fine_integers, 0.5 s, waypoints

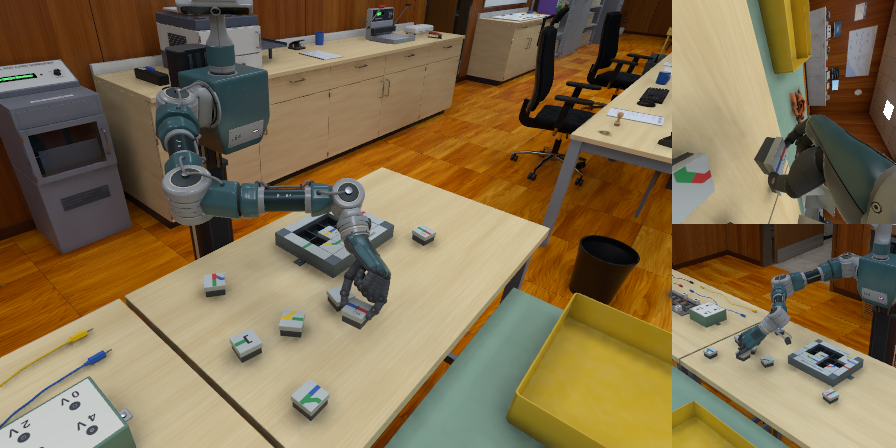R 710 -254 932, 6 -65 -76, 100 9 0, 27, tips 16 18 124, 14 74 125, 6 44 64, -10 41 57, -22 41 52. Base. Camera 1042 -793 1515, -50 69 -53, 79 61 4
71024,-25416,93241,17181,18744,-6357,2670,1592,1772,12431,1436,7434,12522,632,4449,6353,-973,4070,5712,-2164,4068,5154,0,0,0

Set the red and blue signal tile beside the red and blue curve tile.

65590,-17960,94143,12925,21280,-4755,1205,1693,3577,12117,1743,5647,12124,632,4519,6227,-1066,4354,5545,-2156,4148,5098,-1,9,-1
